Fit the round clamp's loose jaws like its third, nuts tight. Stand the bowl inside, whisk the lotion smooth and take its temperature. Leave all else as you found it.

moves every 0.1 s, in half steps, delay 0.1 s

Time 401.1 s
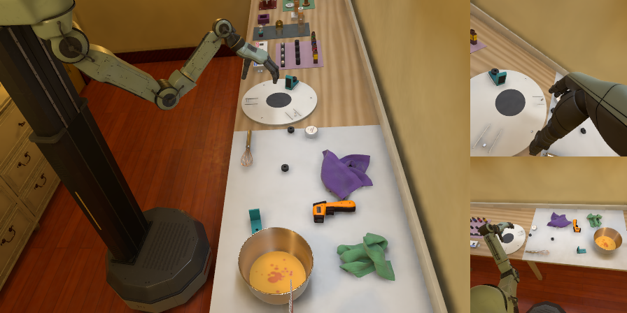C544 R496721594500600500598500479115t519487648i527625649m505626650r484626645e402706556

hold
R497502481500504500500t500503501i500496501m500496500r500496500
R495504452500512500500t500507501i500493501m500493500r500493500
R491508420500520500500t500510501i500491500m500490500r500490500
R488512392500526500500t500511500i500491500m500489500r500490500
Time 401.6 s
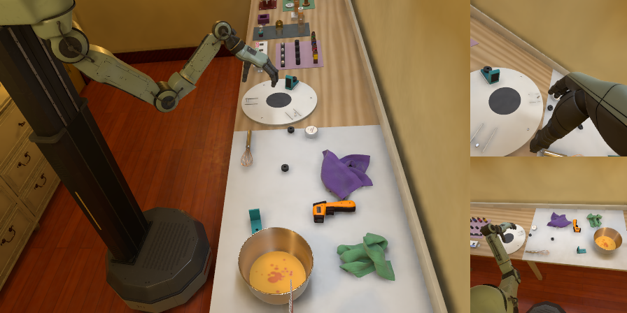C544 R495723581500600500595500469101t520496649i527616650m505617650r484617645e400709552

R486514376500530500500t500510500i500490500m500489500r500490500
R486514372500530500500t500510500i500490500m500489500r500490500
R484514371499530502500t500510500i500489500m500490500r500489500
R486512372497530501500t500511500i500490500m500490500r500489500
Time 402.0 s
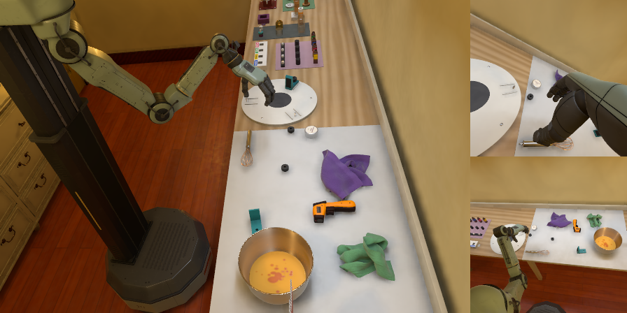C544 R492725556500600501587500450078t520507649i527604650m505605650r484605645e396714542

R486512372497532501500t500511500i500489500m500489500r500489500
R486512372499532502500t500510500i500489500m500489500r500489500
R486512372500530500500t500509500i500489500m500489500r500489500
R486510372498530499500t500509500i500495500m500495500r500495500
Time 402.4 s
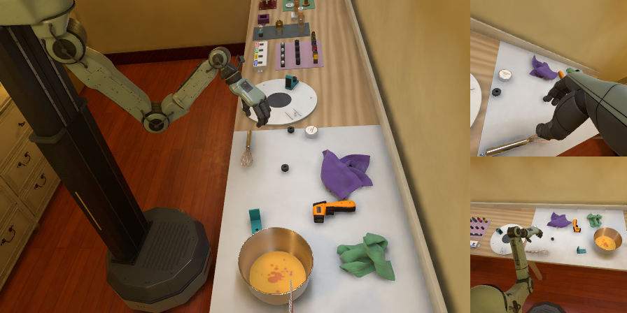C544 R489728524500600501571501429049t520521649i527589650m505589650r484590646e393717532

R486510372497530501500t500508500i500495500m500495500r500495500
R486510372497530501500t500503500m500496500r500496500
R486510372497532501500t500499500i500499500m500499500
R486510372497532501500t500506498i500495499m500498499
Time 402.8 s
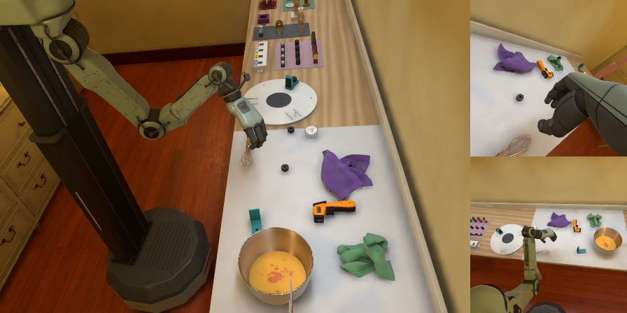C544 R486730499500600501555501416041t520526649i527586650m505586650r484586645e393717523

R488508373498530499500t500502500i500499500m500499500
R488506373498530499500t500504500i500497500m500498500
R486506372498530499500t501508499i500495499m500497500
R486506372498530499500t500499500i500501500m499500500
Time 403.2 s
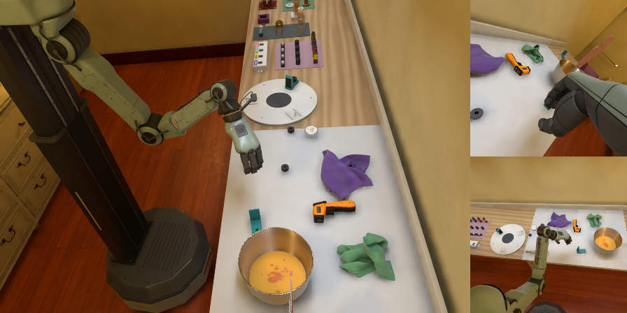C544 R483732471500600501534501406032t520531648i527582650m505584650r484585645e395715514

R487508374497528501500m500501500
R490510382497528501500
R493522412498522499500
R497538453498510499500
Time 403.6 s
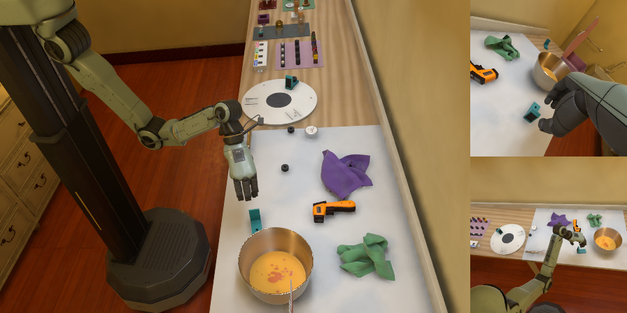C544 R481736445500600501514501401037t519528648i527585650m505585650r484585645e399712505

R498536484
R501516498
R501502503498500499500
hold
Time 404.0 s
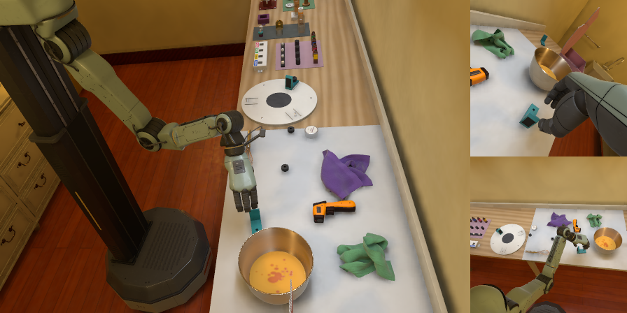C544 R481740444500600500513500401037t519528648i527585650m505585650r484585645e398712504

hold
hold
hold
R504524500
R509548500
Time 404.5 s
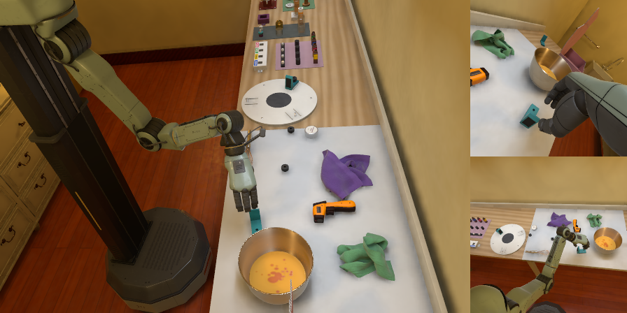C544 R481740444500600500513500401037t519528648i527585650m505585650r484585645e398712505

R510564502
R508566501500498500500t500501500i500498500m500499500r500498500
R504558502t500505500i500495500m500495500r500495500
R502544501r500495500
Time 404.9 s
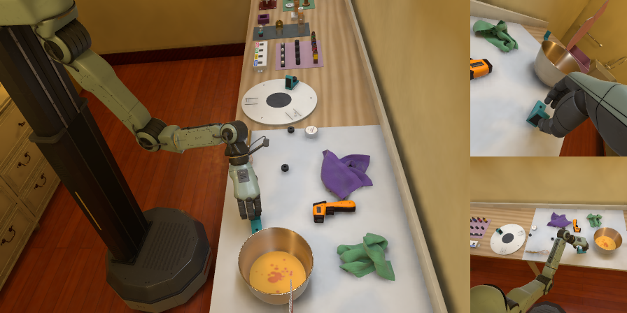C544 R483754445499600500514501401036t519529648i527584650m505584650r484584645e396714506

R500524500i500496500m500496500
R500508500t500506499i500496499
R500500500t500499500i500499500
Rt500502500i500498500m500499500
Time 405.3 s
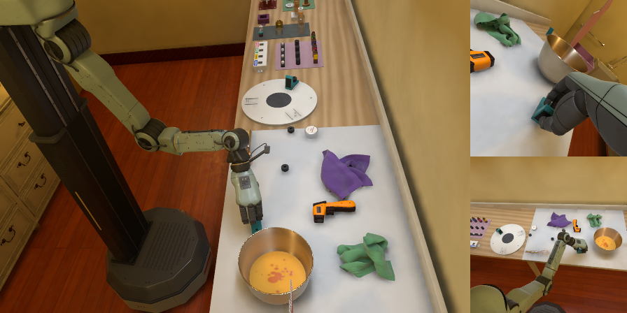C544 R483759445500600500514500401025t520534648i527578650m505579650r484580645e395714506

Rt500498500i500501500r500499500
Rt500503500i500497500m500496500r500495500
Ri500496500m500495500
Rr500495500
Rt500503500i500496500m500495500r500495500
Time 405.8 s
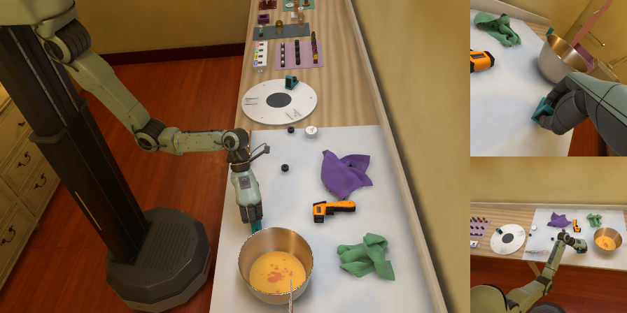C544 R483759445500600500514500401018t520537648i527574650m505574650r484575645e395714506

Ri500496500m500495500r500495500
Rt500503500i500496500m500495500r500495500
Rt500503500i500495500m500495500r500495500
Rt500503500i500495500m500495500r500495500
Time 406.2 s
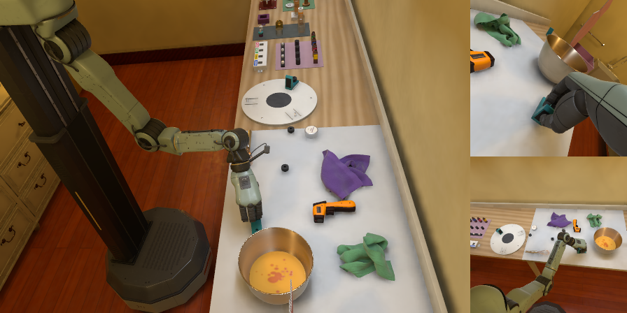C544 R483759445500600500514500401011t520539648i527570650m505569650r484569646e395714506

Rt500498500i501500500m500495500r500495500
Rt500504499i500498499m500500499
Rt501512497i500495498m500499499
Rt501520494i499490497m500498498
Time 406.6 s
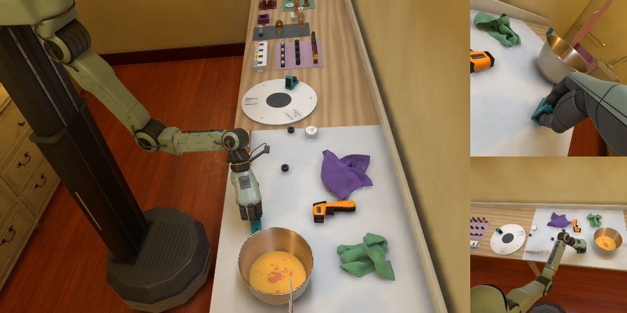C544 R483759445500600500514500401009t520539648i527568650m505567650r484564646e395714506

Ri499490496m500496498
Rt502518494i499488496m500493497r500498500
hold
hold
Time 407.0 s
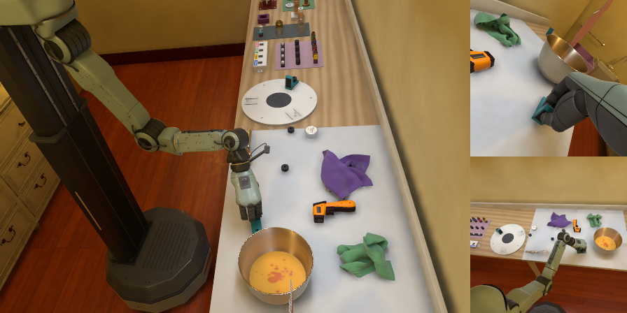C544 R483759445500600500514500401007t519542648i527568650m505567650r484563646e395714506

R500476500
R501450503
R511430514500498500500
R523420532500494500500
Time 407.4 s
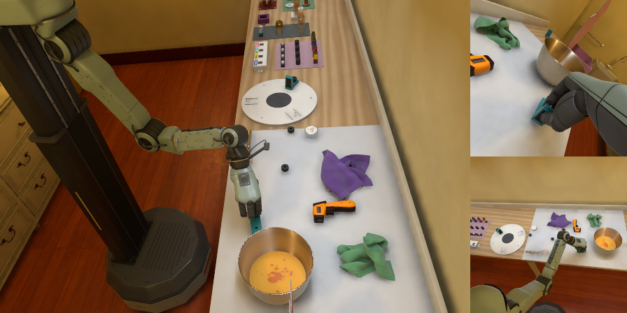C544 R483752445500600500514500401006t520542648i527568650m505567650r484562646e397713506

R539420552500490500500
R549428567500486500500
R551436579499484502500
R545448587501486503500
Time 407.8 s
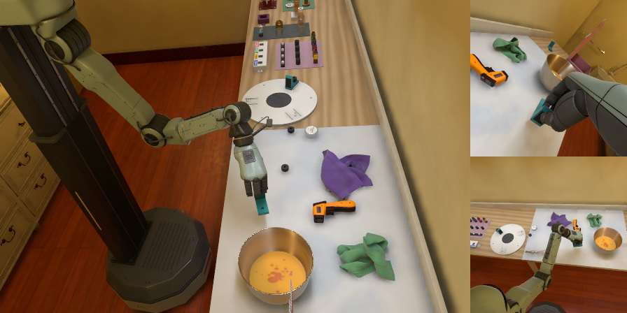C544 R492735457501600500523500403006t520542648i527567650m505567650r484562646e405709509

R537464595502486501500
R528478595501488498500
R518488578500490500500t500517495
R511494555
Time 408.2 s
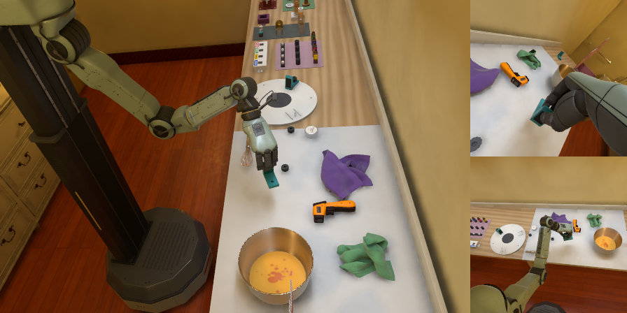C544 R500728479500600499533499406005t520542648i527567650m505567650r484562646e408708517

R506496527502496501500
R501500507503498499500
hold
hold
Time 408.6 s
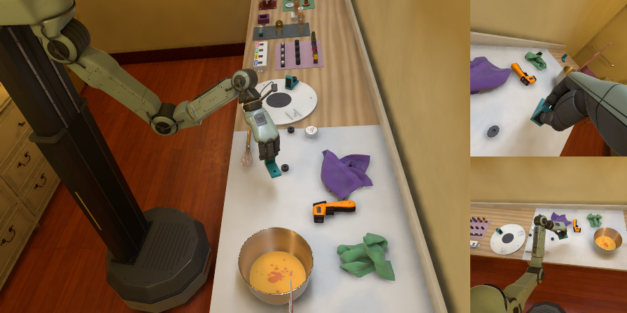C544 R500728483500600500534500406005t520543648i527568650m505567650r484562646e409708518

B501500501
B508500506
B521500516
R505502498 B535501526
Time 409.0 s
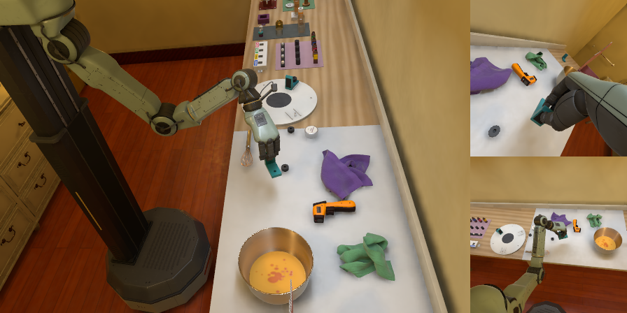C544 R502727485501600500535500406005t520543648i527568650m505567650r484562646e413708519

R511506500 B544501533
B546501534
B543501532
B534501527
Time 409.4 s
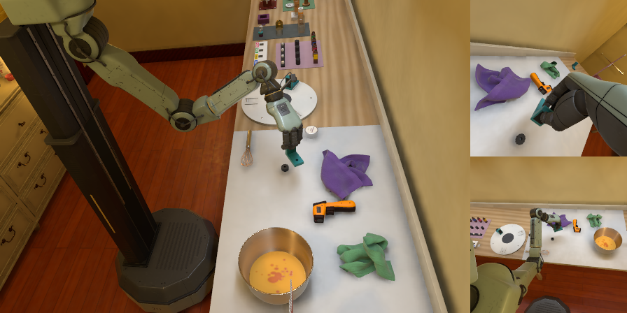C544 R526728499500600500544500410005t520543648i527568650m505567650r484562646e433707524

B521501516
hold
hold
hold
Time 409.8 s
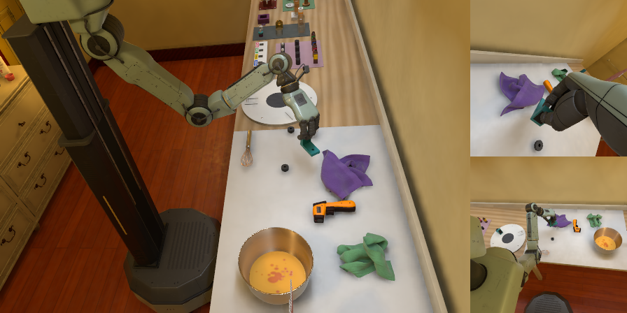C544 R534728505500600500548500412005t520543648i527568650m505567650r484562646e438707526

R498498499
Rt499516494
hold
hold
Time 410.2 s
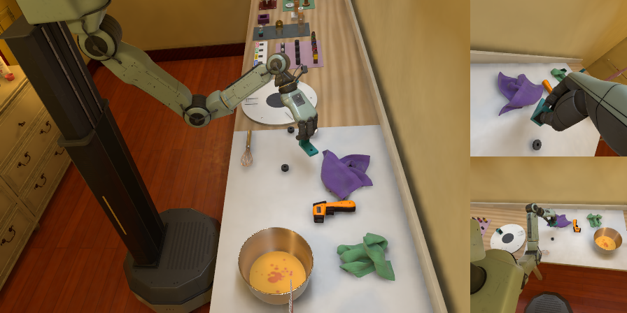C544 R534728505500600500548500412005t520543648i527568650m505567650r484562646e438708526

hold
hold
hold
R499502528
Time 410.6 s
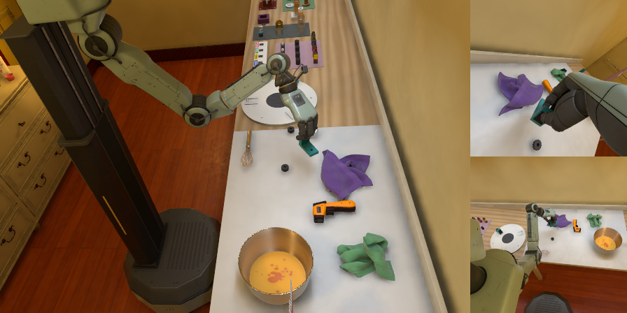C544 R534727505500600500548500412006t519542648i527567650m505567650r484562646e438707526

R495502557
R490502587
R490504609
R489508620
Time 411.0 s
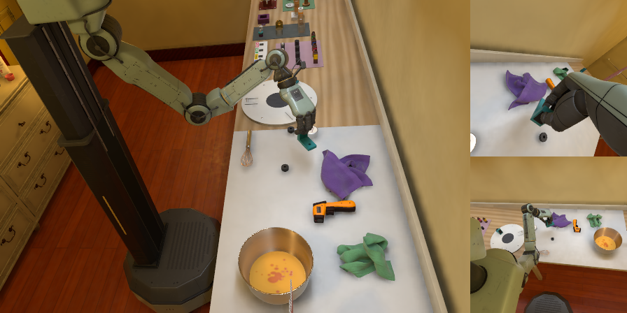C544 R532728522500600500548500412006t519542648i527567650m505567650r484562646e437708534

R489508620
R490510618
R492512619
R491514620
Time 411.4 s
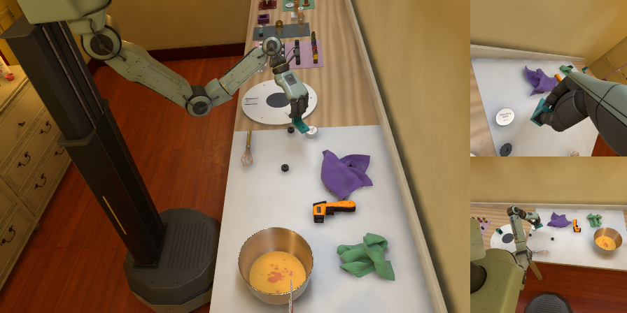C544 R530730546500600500548500412006t519542648i527567650m505567650r484562646e436706545

R492516619502498501500
R492520619
R495522618
R496526609
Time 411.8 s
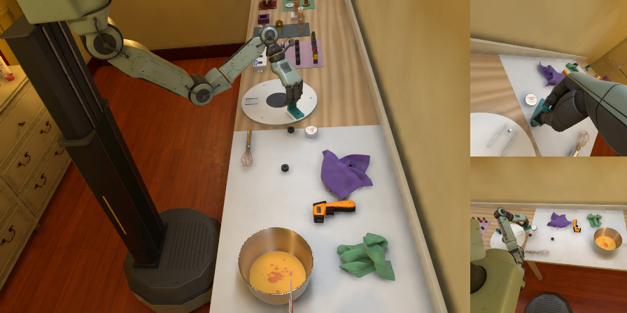C544 R528734572500600500548500412006t519542648i527567650m505567650r484562646e437700558

R495530596
R495536561
R498540525
R501528503
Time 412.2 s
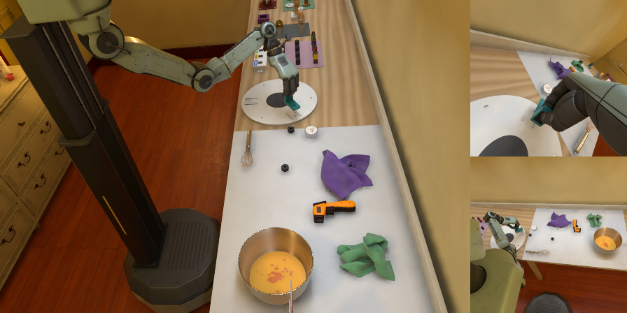C544 R526742590500600500548500412006t519542648i527567650m505567650r484562646e438696565

R501508498
R499500497500500500500
hold
hold
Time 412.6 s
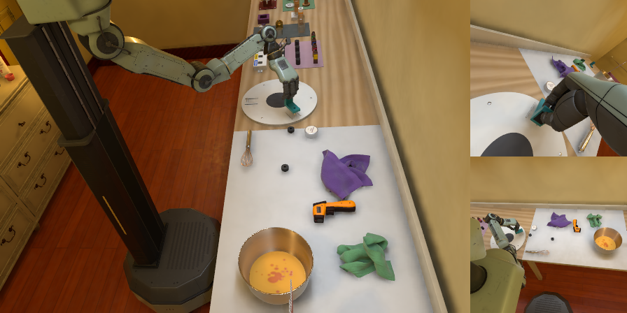C544 R527744590500600500548500412006t519542648i527567650m505567650r484562646e438696565

R500498500
hold
hold
hold
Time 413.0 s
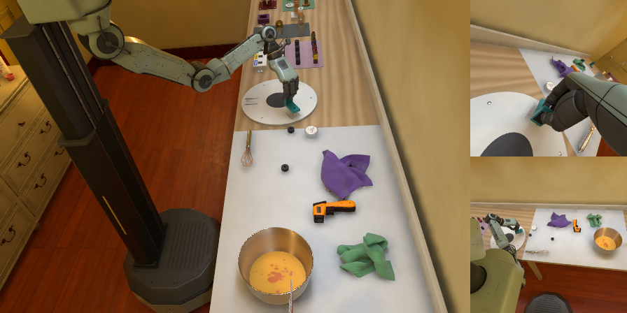C544 R527744590500600500548500412006t519542648i527567650m505567650r484562646e438696565

R502502501
R504506500498502499500
R505508498497504497500
R503508499
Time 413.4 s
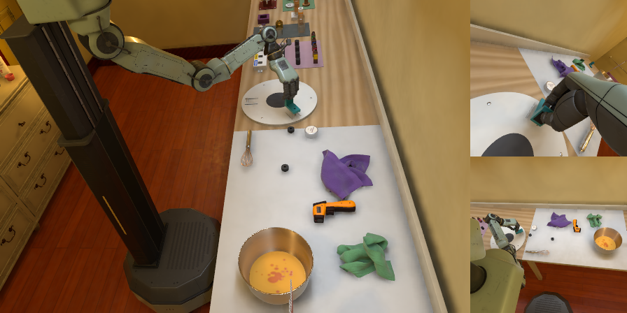C544 R527746590501600499547499412006t519542648i527567650m505567650r484562646e438695566

R500510500
R500510500
R500508500
R500508500
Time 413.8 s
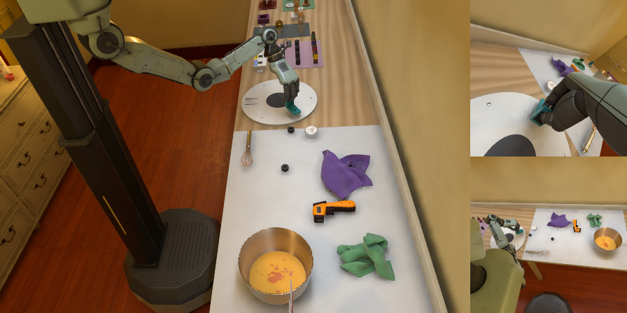C544 R527748590501600499547498412006t519542648i527567650m505567650r484562646e438695566

R500510500
R498510499t498516495m501493497
R500508500
R500508500
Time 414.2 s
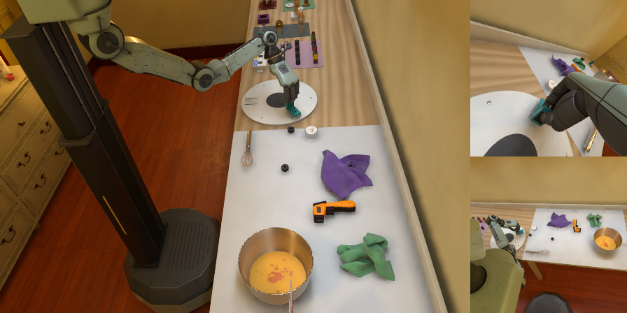C544 R527750590501600499547498412006t519542648i527567650m505567650r484562646e438695566

R500508500
R500510500
R500510500
R500510500
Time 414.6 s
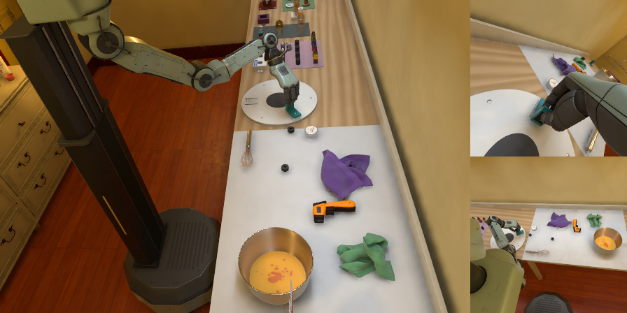C544 R527752590501600499547498412006t519542648i527567650m505567650r484562646e438695566

R500510500
hold
hold
hold
Rt499508498i500494498m500496499
